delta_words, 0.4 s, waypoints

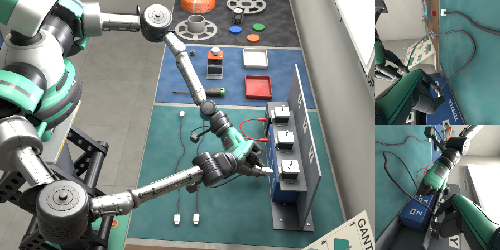R 196 827 709, 81 59 -1, 4 -5 100, 2, tips 16 36 124, 16 60 125, 7 46 63, -10 43 56, -22 41 51. L 200 920 801, 81 58 -9, 5 7 100, 2, tips 17 -35 124, 16 -59 125, 7 -45 63, -10 -43 56, -22 -42 51. Base. Camera 1840, 0 68 73, 100 0 0

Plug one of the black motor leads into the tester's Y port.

R right 8 down 2 tipaway 0 close 2t506534483i506465481m500500500r500500500l501499501 L right 8 down 1 near 2 tipaway 0 close 2t503469485i506532483r500500500l500500500 B500500500
